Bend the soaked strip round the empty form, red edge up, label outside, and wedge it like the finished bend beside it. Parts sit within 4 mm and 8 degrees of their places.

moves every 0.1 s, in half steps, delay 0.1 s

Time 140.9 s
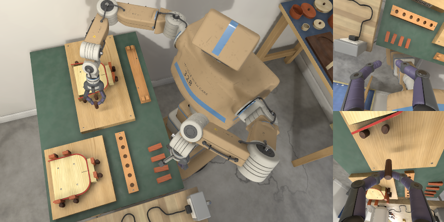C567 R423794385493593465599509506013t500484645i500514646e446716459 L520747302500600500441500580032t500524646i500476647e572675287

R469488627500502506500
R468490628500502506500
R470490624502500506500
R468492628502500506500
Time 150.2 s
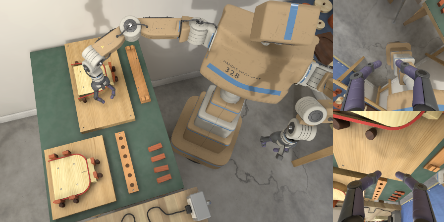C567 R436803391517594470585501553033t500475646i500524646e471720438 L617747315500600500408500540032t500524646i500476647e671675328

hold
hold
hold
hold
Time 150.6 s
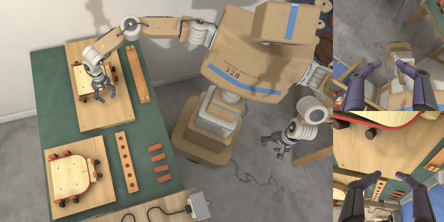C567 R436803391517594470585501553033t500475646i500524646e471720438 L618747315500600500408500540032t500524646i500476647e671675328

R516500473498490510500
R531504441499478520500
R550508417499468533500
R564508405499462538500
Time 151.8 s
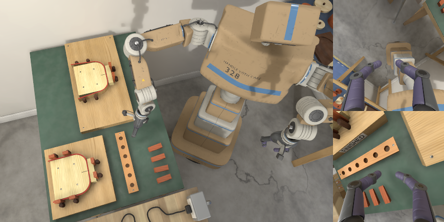C567 R476809348472593475512529595033t500475646i500524646e478717409 L618747315500600500408500540032t500524646i500476647e671675328

R612520462520460538500
R609526470521462537500e632516378
R587528481519470531500e626516407
R562526492515478524500
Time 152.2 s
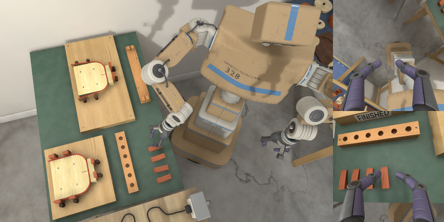C567 R500813338454586477477513596033t500475646i500524646e501720381 L618747315500600500408500540032t500524646i500476647e670675328

R537524500512484516500
R515520503508490509500
R507512502
R503502503501498502500
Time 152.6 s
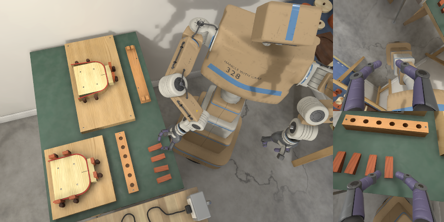C567 R508819337445581478464501593033t500475646i500524646e516725372 L618747315500600500408500540032t500524646i500476647e671675328

hold
hold
hold
hold
R497498503
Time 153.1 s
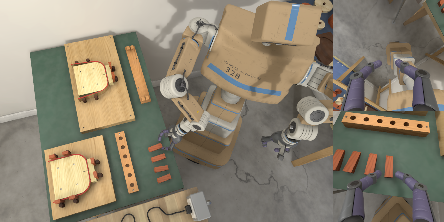C567 R509819337445581478463500593033t500475646i500524646e517725372 L618747315500600500408500540032t500524646i500476647e671675328

R495500504
hold
hold
hold
R496520501499502498500
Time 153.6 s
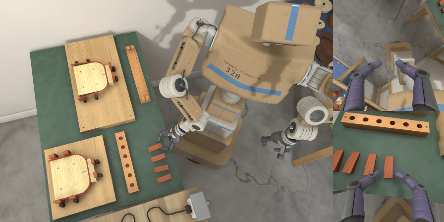C567 R508820337445581478463500593033t500475646i500524646e516725372 L618747315500600500408500540032t500524646i500476647e671675328

R492540499
R492538499500502500500
R494526500
R497512503
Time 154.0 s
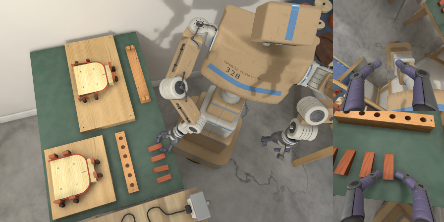C567 R507826337445581479464500593033t500475646i500524646e517730373 L618747315500600500408500540032t500524646i500476647e671675328

R500504503
hold
hold
Rt500505500i500495500
hold
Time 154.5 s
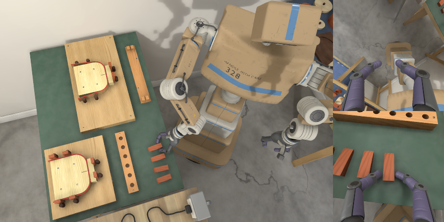C567 R506828336445581479464500593032t500476646i500524646e517732373 L618747315500600500408500540032t500524646i500476647e671675328

Rt500506500
Rt500506500i500495500
Rt500506499i500495500
Rt500506498i500493498
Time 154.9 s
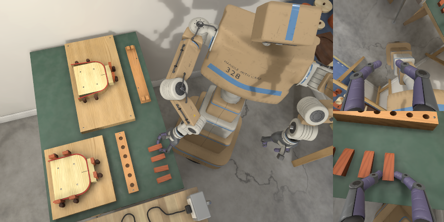C567 R506828336445581478464501593024t500479647i500520647e517732373 L618747315500600500408500540032t500524646i500476647e671675328

Rt500515494i500479491
Rt500524489i500467483
R500494506t500526487i500465480
R500470506t500526487i500464480
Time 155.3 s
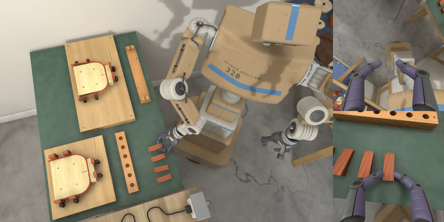C567 R506828336445581479464500593020t500481646i500518646e517732373 L618747315500600500408500540032t500524646i500476647e671675328

R500440503t500523489i500467483
R501424502t500517493i500475489e492442499
R501422502e502430499 Le496502498
R500426503t500519492i500472487e506430500
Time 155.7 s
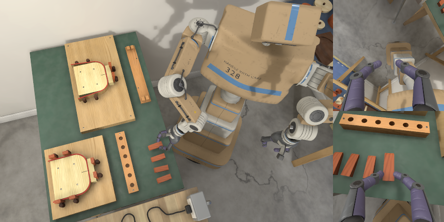C567 R506818336445581478464501593020t500482646i500518646e515724373 L618747315500600500408500540032t500524646i500476647e671674328

R500432503t500522491i500468484e510434502
R500446503t500519492i500472486e508450503
R500464503t500518493i500473488
R501482502t500512496i500482493
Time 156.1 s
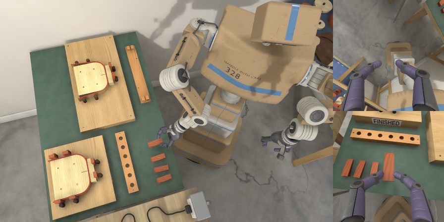C567 R506803337445581479464500593020t500482646i500518646e516708374 L618747315500600500408500540032t500524646i500476647e671675328

hold
R498496501
hold
R500498503 B500499499
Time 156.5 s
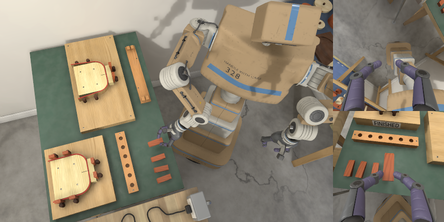C567 R506802336445581479464500593021t500481646i500518646e516708374 L618747315500600500408500540032t500524646i500476647e671675328

B503494493
B508483480
B514471466
B518460454
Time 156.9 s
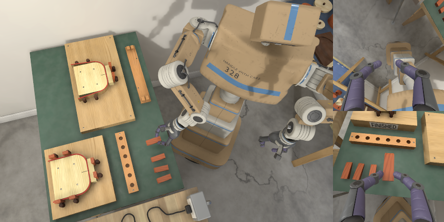C567 R499802340444581481468500595021t500481646i500518646e506708379 L610747315499600500410500544032t500524646i500476647e657675325

B521451444
B523446438
B525442434
B524444435
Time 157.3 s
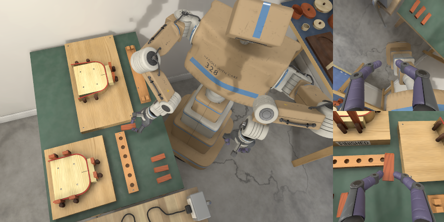C567 R467802358442581490482500598021t500481646i500518646e484708394 L573747317500600500418500557032t500524646i500476647e627675320

B523447439
B520454447
B516463457
B512474469
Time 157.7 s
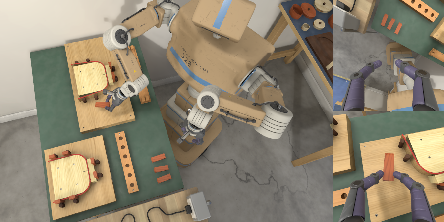C567 R434802387441581500501500600021t500481646i500518646e457708418 L530747326500600500429501571032t500524646i500476647e584675319

B507485483
hold
hold
hold
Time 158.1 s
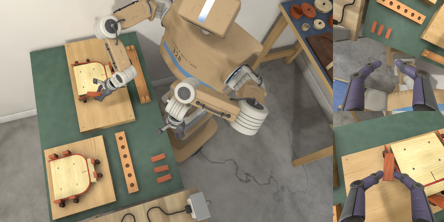C567 R424802398441581504507500600021t500481646i500518646e450708427 L517747331500600499434501575032t500524646i500476647e571675320

hold
hold
R494494502486508493500 L500498503
R489488502469518485500
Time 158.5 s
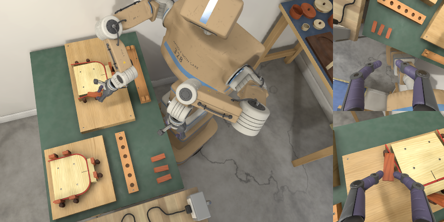C567 R425802397441581504507500600021t500481646i500518646e449708427 L517747331500600500434500575032t500524646i500476647e570675321

R481482503456528477500
R477480504451532471500
R473476502447536466500t500514495i500481492
R473476502447538463500t500517494i500477490
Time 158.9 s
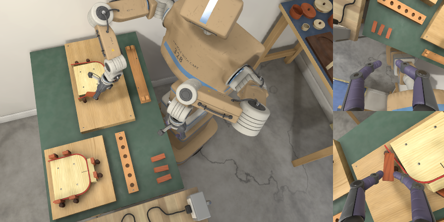C567 R420799397456589486531529590021t500481646i500518646e436705450 L518747331500600500434500575032t500524646i500476647e571675321

R474476504450538461500t500519492i500473488
R474478504455538457500t500521490i500470485
R476482502458536457500t500519492i500473487
R479488500462534459500t500516494i500477490e493530572
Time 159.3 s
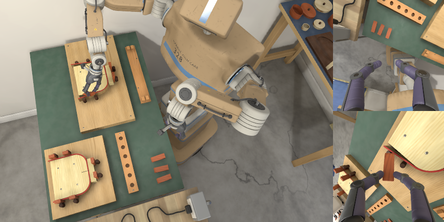C567 R415795396477590464565542563020t500482646i500518646e430710474 L517747331500600500434500575032t500524646i500476647e571675321

R484498500470528462500t500518492i500473487e498524549
R490504501478520471500t500517493i500475488e499524533
R497512503486512481500t500514495i500478491
R501512502492508488500t500512496i500482493
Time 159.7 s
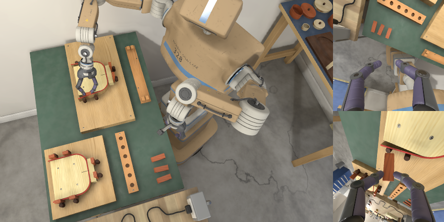C567 R412795396489586450584535542020t500482646i500518646e430714482 L517747331500600500434500575032t500524646i500476647e571675321

R503508500
hold
hold
hold
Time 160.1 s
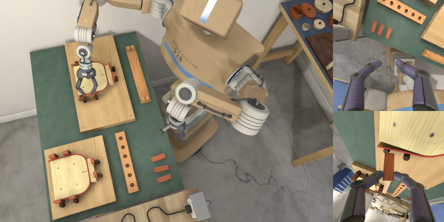C567 R411797396492585448587531538021t500481646i500518646e430716483 L517747331500600500434500575032t500524646i500476647e571675321

hold
R504496499
R506496498
hold
R504496499
hold
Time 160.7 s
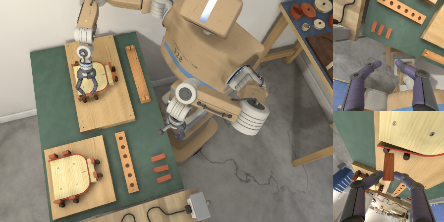C567 R412797396492585448587531538021t500481646i500518646e430716483 L517747331500600500434500575032t500524646i500476647e571675321

hold
R503498500498500501500
R503502500496500501500
R501506502496500501500
R501506502
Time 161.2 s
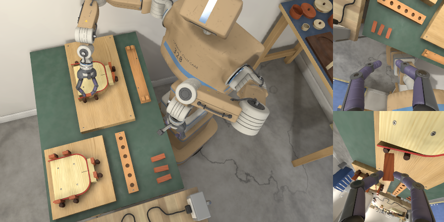C567 R412798396492584446587533537021t500481646i500518646e430717483 L517747331500600500434500575032t500524646i500476647e571675321

R501508502
R501508502
R498504504
R497500508
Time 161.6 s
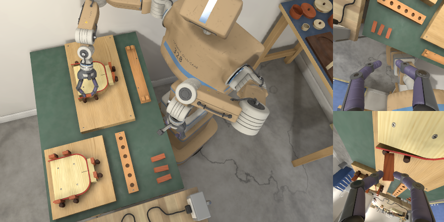C567 R411800396492584446587533537021t500481646i500518646e430718484 L517747331500600500434500575032t500524646i500476647e571675321

R498500510
R497502505
R496504501
R496508501t500514495i500480492
